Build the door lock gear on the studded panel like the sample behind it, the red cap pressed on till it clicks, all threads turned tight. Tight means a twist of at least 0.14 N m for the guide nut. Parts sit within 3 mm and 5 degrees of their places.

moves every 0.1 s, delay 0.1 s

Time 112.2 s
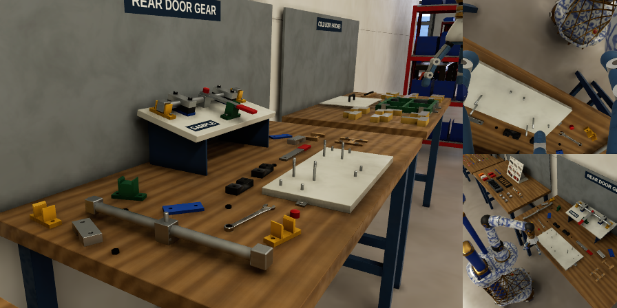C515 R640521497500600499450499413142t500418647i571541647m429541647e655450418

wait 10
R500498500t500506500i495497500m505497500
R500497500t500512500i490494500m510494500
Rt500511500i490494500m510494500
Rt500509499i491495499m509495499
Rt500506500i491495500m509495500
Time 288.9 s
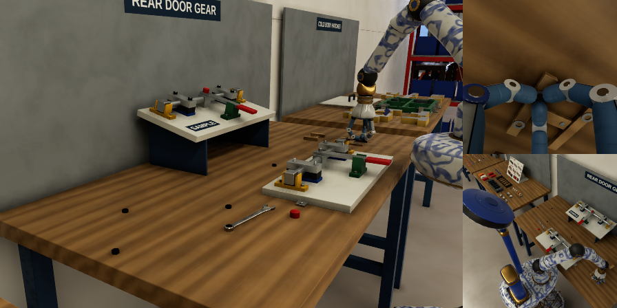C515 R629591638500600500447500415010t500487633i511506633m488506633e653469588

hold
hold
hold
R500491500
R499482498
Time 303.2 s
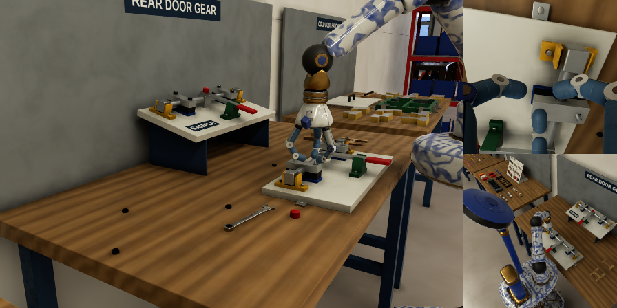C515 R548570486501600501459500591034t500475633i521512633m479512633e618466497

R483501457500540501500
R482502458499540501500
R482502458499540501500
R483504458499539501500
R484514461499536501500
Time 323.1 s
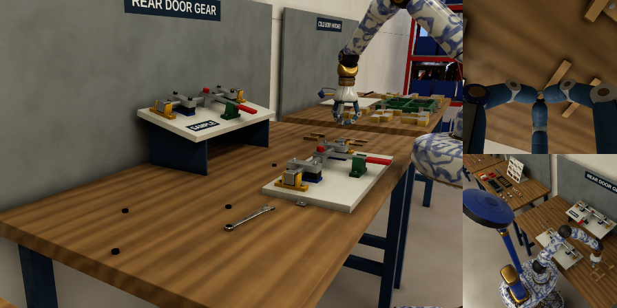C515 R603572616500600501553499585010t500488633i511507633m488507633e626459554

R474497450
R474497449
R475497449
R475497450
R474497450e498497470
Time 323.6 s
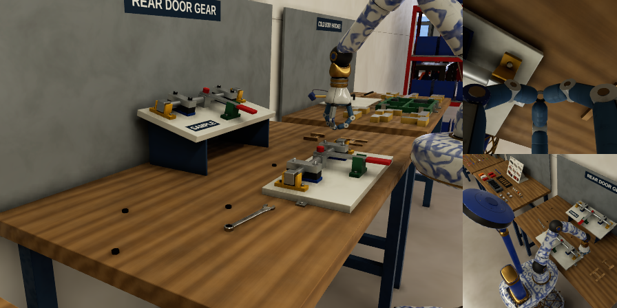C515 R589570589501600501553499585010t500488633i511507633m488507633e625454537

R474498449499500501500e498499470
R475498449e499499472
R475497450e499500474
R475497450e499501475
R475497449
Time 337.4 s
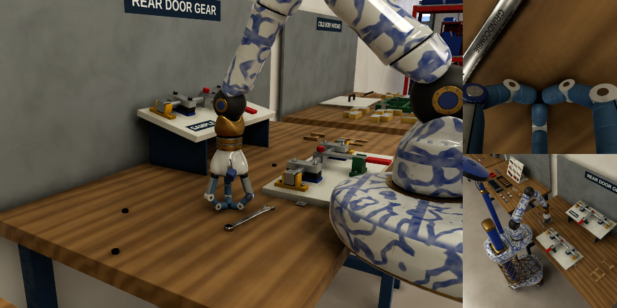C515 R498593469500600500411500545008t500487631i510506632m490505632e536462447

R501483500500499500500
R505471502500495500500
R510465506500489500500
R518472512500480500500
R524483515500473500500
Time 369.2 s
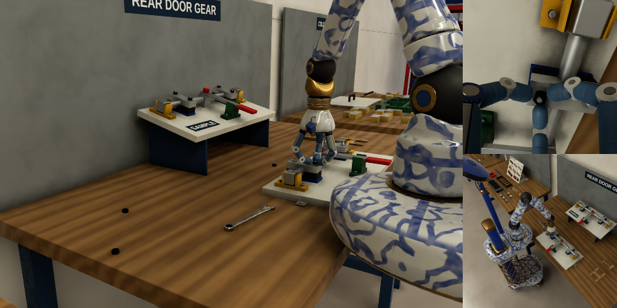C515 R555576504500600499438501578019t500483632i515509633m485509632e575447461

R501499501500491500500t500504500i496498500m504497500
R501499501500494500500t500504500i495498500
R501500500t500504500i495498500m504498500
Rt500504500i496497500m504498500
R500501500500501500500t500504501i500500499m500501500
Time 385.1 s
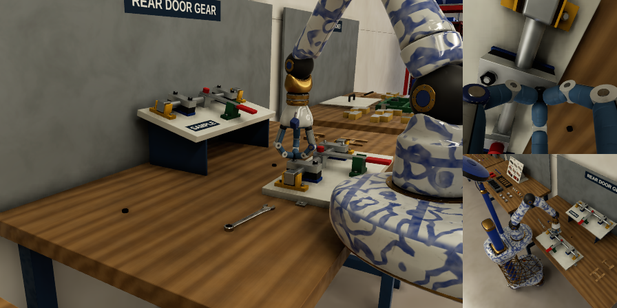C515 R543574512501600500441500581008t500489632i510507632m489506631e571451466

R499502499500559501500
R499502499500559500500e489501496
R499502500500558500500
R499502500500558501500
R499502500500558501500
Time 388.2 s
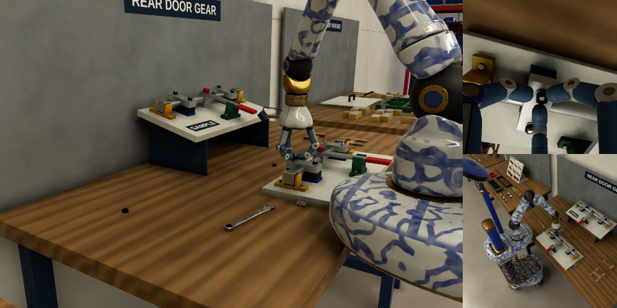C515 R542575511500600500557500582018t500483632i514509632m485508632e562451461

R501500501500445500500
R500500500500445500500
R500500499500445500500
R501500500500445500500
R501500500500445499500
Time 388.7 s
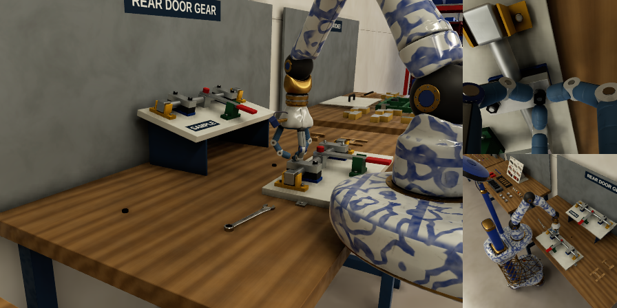C515 R543575512500600500450500586019t500483633i515509633m485508632e569451465

R501500500500445499500
R501500500500445500500
R501500501500445500500
R500500501500445500500e516503510
R500500500500445500500
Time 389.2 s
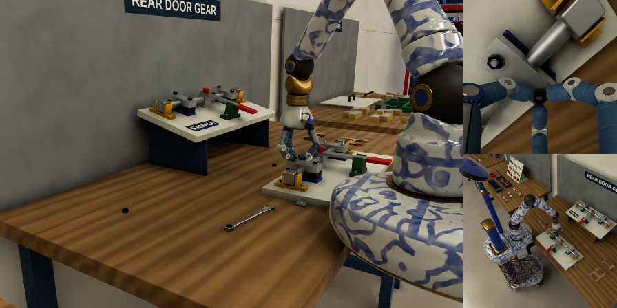C515 R543575512500600500401500511019t500483633i515509633m485508632e577451470

R500499500500445500500
R500499500500445500500
R500500501500445500500
R500500501500445500500
R500500500501445500500
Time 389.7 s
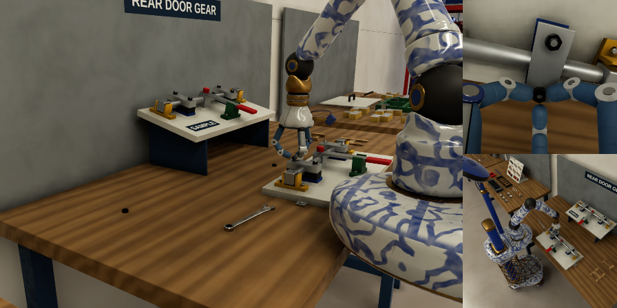C515 R543575512500600500439500421019t500483633i515509633m485508632e584453474

R500500500501445500500
R500500500500445500500
R500500500500445500500
R500500500500445500500
R499500500500448500500
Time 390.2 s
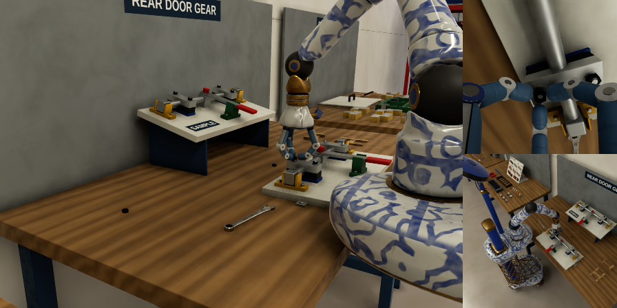C515 R543575512500600500537500407019t500483633i515509633m485508632e592457479

R499500500501468500500
R500500500500489500500
R500499500500498500500
hold
Rt500503500i498499500m502499500
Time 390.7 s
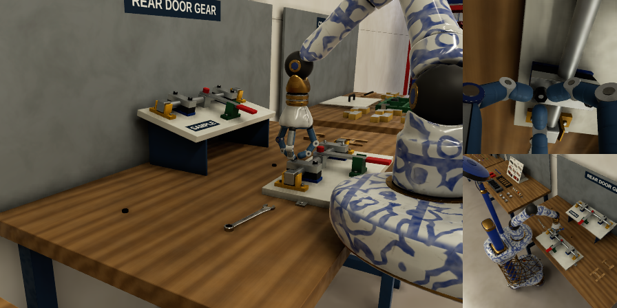C515 R543575513501600500562500422019t500483633i515509633m485508632e595458481

R500500500500500500500t500505500i496497500m504498500
Rt500505500i496497500
R500500500500503500500t500505500i495497500m504498500
R500500499500510500500t500504500i500500499m504498500
R500500500500528500500t500500499i499499499m501500500
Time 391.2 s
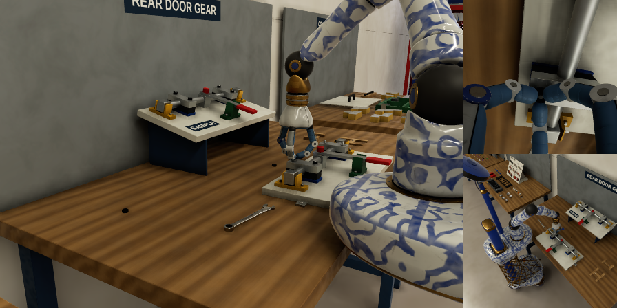C515 R543574513500600500557500418009t500489633i512506633m489506633e594458480

R501501500500546500500t500502498i494497496m503498497
R501501500500554500500t500503497m504497496
R501500500499556500500t500503498
R500500500499556500500
R500500500500555500500
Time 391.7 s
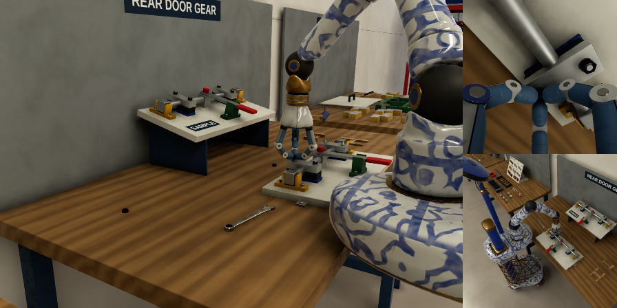C515 R543575512500600500466500406008t500489632i511506632m489506632e586454476

R500500500500555500500
R500501499500556500500
R500501499500556500500e488497494
R500501499500555500500
R500501499499555500500
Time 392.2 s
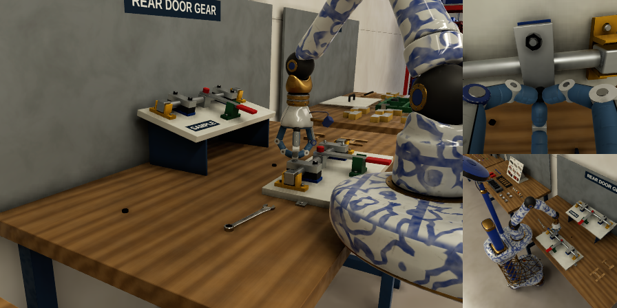C515 R543575512500600501402500481008t500489632i510506632m489506632e579452471

R499501499499556500500
R499501499500556500500
R499501499500555500500
R499501499500555500500
R499501499500556500500t500504497i495496496m506498496
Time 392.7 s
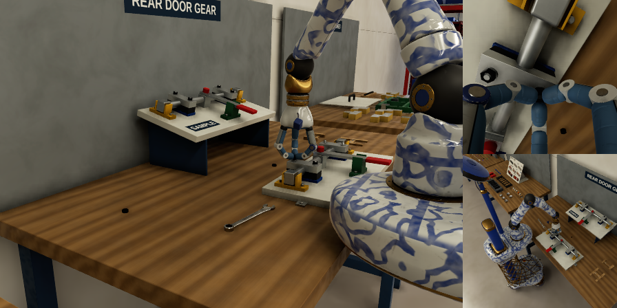C515 R543575512500600500434500575008t500489632i510506632m489506632e572451467

R499501499500556500500t500505497i494496496m507497496
R499501499500555500500
R499501499500555501500t500506497i493495495m508496495
R499501499500556501500t500506496i492494494m509496494
R499501500500556500500m510495493
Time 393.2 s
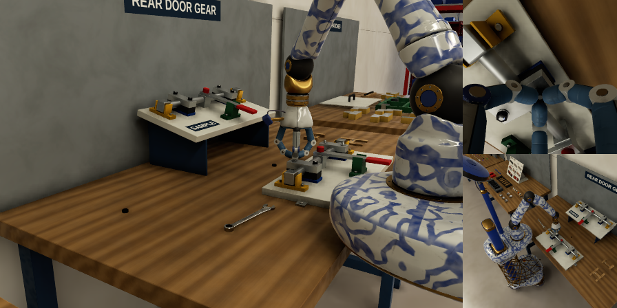C515 R543575512500600500532500595008t500489632i510506632m489506632e564451463

R499501500499555500500
R499501500500555500500
R499501500500556500500e488503493
R499501500500556500500
R499501500500555500500
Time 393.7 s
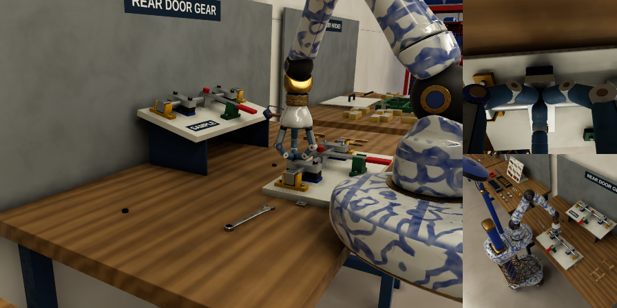C515 R543575512500600500598500521008t500489632i510506632m489506632e557452459

R499501500500555500500
R499501499500555500500
R499501499500555500500
R499501499500552500500
R499501499500533500500
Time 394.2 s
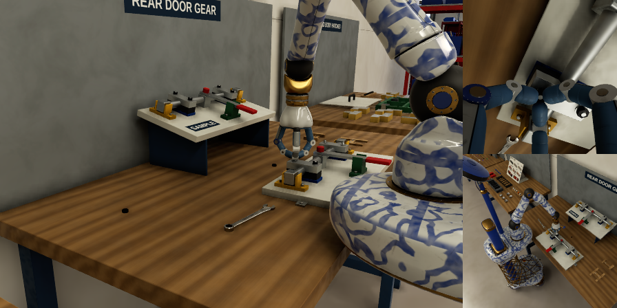C515 R543575512500600500570500428008t500489632i510506633m489506632e549455455

R499501499500512500500
Rt500506496i491493493
hold
Rt500505497i493494495m507496495
R499501499500498500500t500502499i498498498m503499498
R499501499500496500500t500499500i501500500m499500500
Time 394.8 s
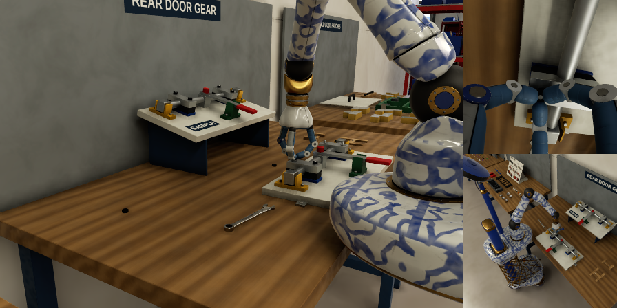C515 R543575512500600500561500421008t500489632i511506633m489506632e548455454

R499501499500493500500t500498500i501501500m499501500
R499501499500487499500t500497500i502501500m497501500
R499501500500470499500t500497500i502501500m497502500
R500500500499453500500t500496500i503502500m497502500
R500500500499446500500i503501500
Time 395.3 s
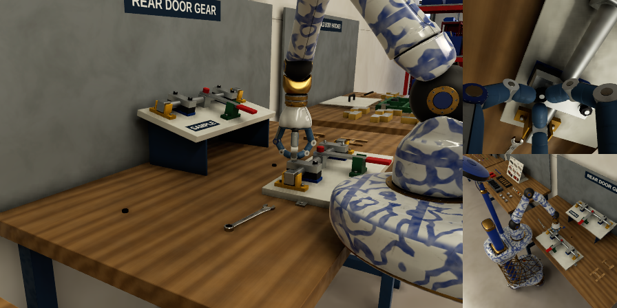C515 R542575512500600500589500455015t500485632i514509633m487508632e551454456

R500500500500445500500
R500500500500445500500i501500500
R501500500500445500500
R500499500500445500500m499500501
R500499499500445500500t500499501
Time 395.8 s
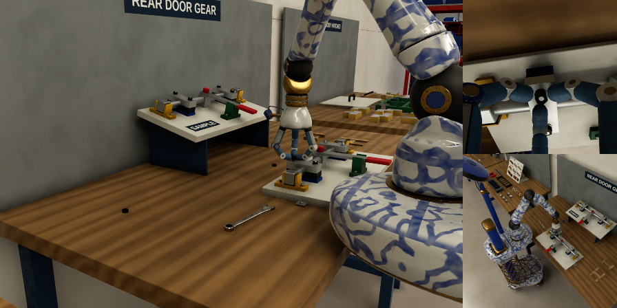C515 R542575512500600500585500553019t500483632i516509632m485508632e559452460

R501500499500445500500
R501500500500445500500
R500500500500445499500
R500500500500445499500
R501500500500445500500e516499510
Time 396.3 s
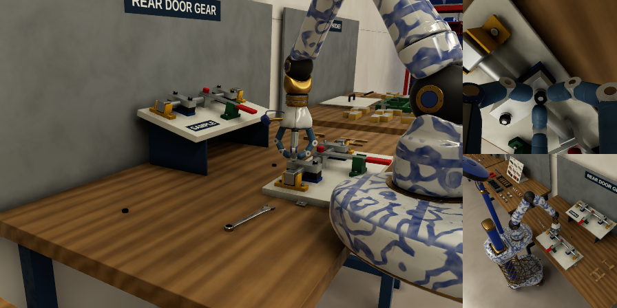C515 R543575512501600500499500600019t500483633i516509632m485508633e566451464

R501500500500445500500
R501500500500445500500
R500500500499445500500
R500500501499445499500
R501500501500445500500
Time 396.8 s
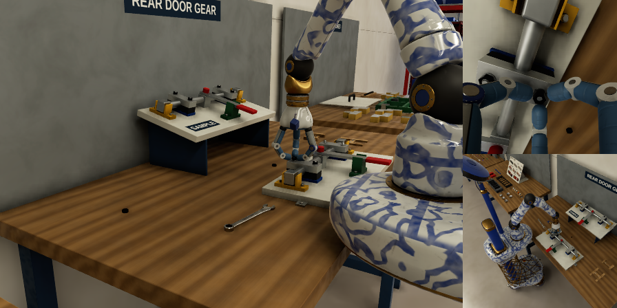C515 R543575512501600500414501550019t500483633i516509632m485508633e574451468

R500500500500445500500
R500499500500445500500
R500500501500445500500
R500500501500445500500
R500500500500445500500
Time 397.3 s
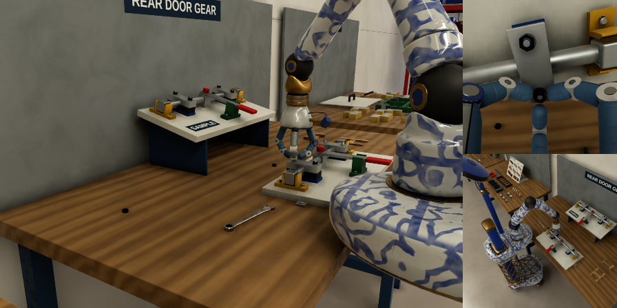C515 R543575512501600500412500452019t500483633i516509632m485508633e581453473

R500500500501445500500
R500500500501445500500
R500500500500445500500
R500500500500445500500
R499500500500445500500
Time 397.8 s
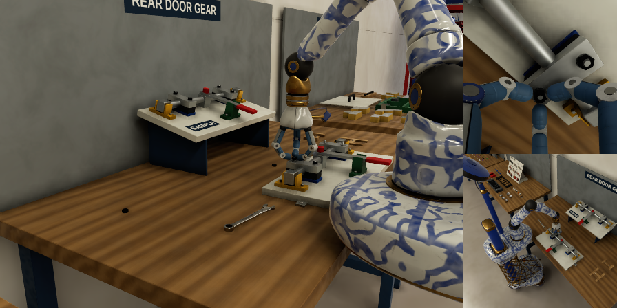C515 R543575513501600500496500400020t500482633i516509632m485508633e589455477

R499500499500445500500
R500500499500449500500e518510511
R501500500500468500500
R500500500500488501500
hold
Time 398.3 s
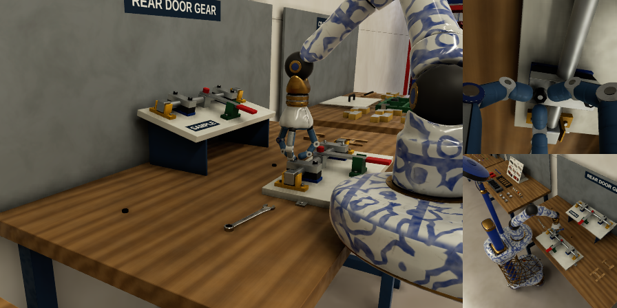C515 R543575512500600500562500421020t500482633i516509632m485508633e595459481

hold
R500500500500502500500t500503500i498499500m503499500
R500500500500503500500t500505500i496498500m505498500
R500499500500505500500t500505500i496498500
R501499500500511500500t500505500i496498500m505497500
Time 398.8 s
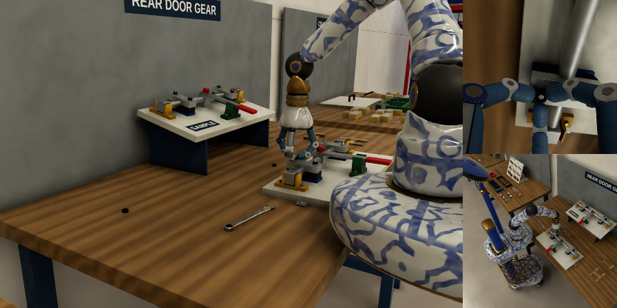C515 R543575512500600500557500418011t500487633i512507633m489507633e595458481

R501500500500528500500t500505500i496497500m504497500
R501500500500545500500t500500499i499499499m501499499
R501501500499554500500t500503497i496498496m504497496
R501501500499556500500i495498496
R501500500499556500500t500504498m505497497
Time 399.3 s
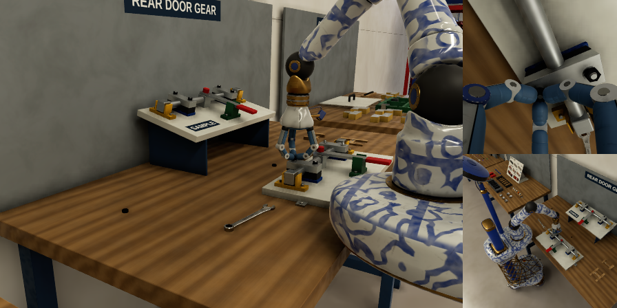C515 R543575512500600500484500401009t500488632i511506632m490506633e589455477

R500500500500555499500
R500500500500555499500i497498498
R500500500500555500500
R500501499500555500500
R500501499500556500500
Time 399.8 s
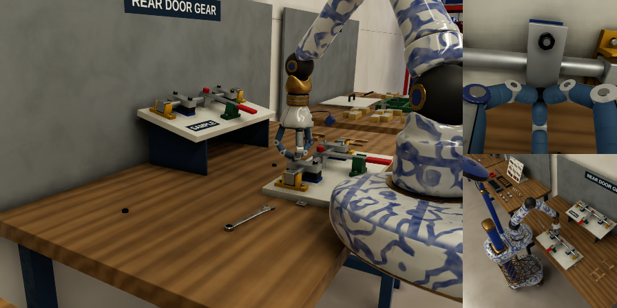C515 R543575512500600500407501463008t500489632i511507632m490506633e580452472

R500501499499556500500
R500501499499555500500
R500501499500555500500
R500501499500555500500
R499501499500555500500
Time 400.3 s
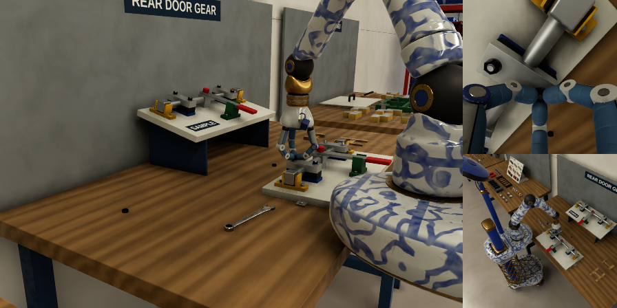C515 R543575512500600500421500561008t500489632i511507632m490506633e573451468

R499501499500555500500i497497498m506497496
R499501499500555500500
R499501499500555500500e490500494
R499501499500555500500
R499501499500556501500
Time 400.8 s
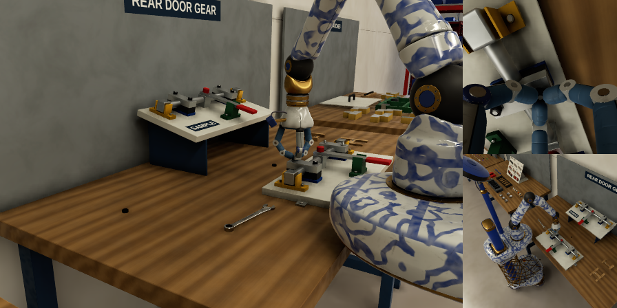C515 R543575512501600500512500599008t500489632i511507632m490506633e566451464

R499501499500556500500
R499501500500555500500t500504498i496496498m508496495
R499501500500555500500t500504497i495495497m508496494
R499501500500555500500t500505496i494495496m509495493
R499501500500555500500
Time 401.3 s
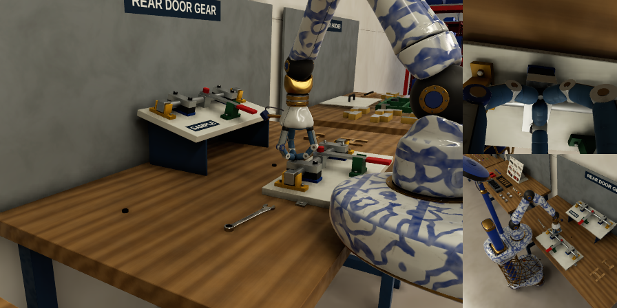C515 R543575512500600500592500540008t500489632i511507632m490506633e559452460

R499501500500555500500t500506496i493494495m510495492
R499501500500555500500i492494495m511494492
R499501500500555500500
R499501500500555500500
R500501500500552500500t500507496i492493494
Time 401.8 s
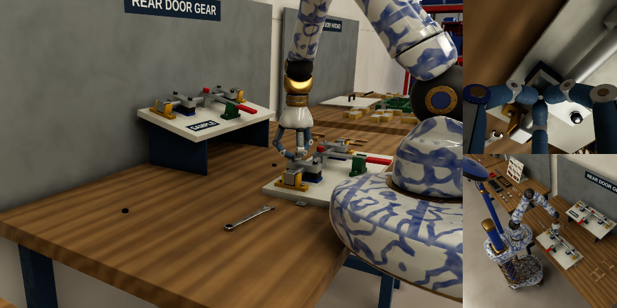C515 R542575512500600500576500435008t500489632i511507632m490506633e550455455

R500501500500533500500
hold
hold
hold
Rt500504498i496497497m506497496
R500501500500497499500t500499500i499500500m501500500
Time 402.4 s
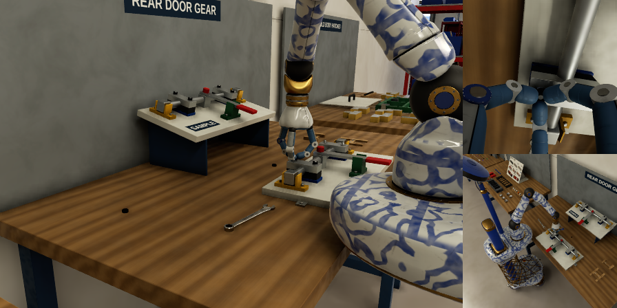C515 R542575512500600500561500421008t500489632i511507632m490506633e548456454

R500501500500493499500i501500500m499500500
R500501500500486500500t500498500i502501500m498501500
R500501500500470500500t500497500i503501500m497502500
R500501500500454500500t500497500i503502500m497502500
R499500499500446500500t500496500i504502500m496502500
